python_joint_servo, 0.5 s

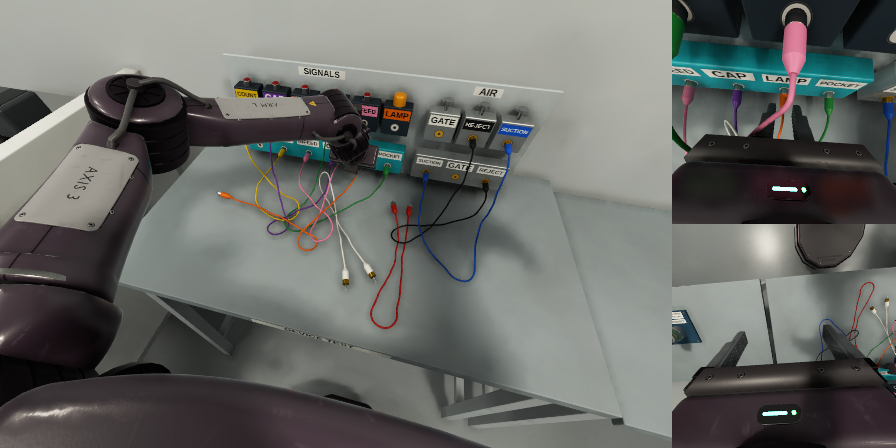R joints 12 146 5 111 -84 58 111, 344 -384 381, 0 0 -100, 0 100 0, 110. L joints 94 21 -111 70 -46 -20 -43, 726 105 86, 64 -1 -77, -1 -100 0, 23. Torso joints 740. Base. Head 14 52. Camera 130 17 584, 59 15 -79, 24 -97 0
right.servo_j([0.207, 2.545, 0.094, 1.936, -1.473, 1.013, 1.931])
right.gripper.move(0.110)
left.servo_j([1.646, 0.362, -1.939, 1.228, -0.810, -0.354, -0.744])
left.gripper.move(0.023)
torso.move(0.740)
base.move(0.000, 0.000, 0.000)
head.move(0.244, 0.906)

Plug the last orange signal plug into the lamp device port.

right.servo_j([0.205, 2.544, 0.094, 1.935, -1.472, 1.011, 1.932])
left.servo_j([1.793, 0.560, -1.850, 1.720, -1.084, -0.478, -0.469])
head.move(0.243, 0.906)
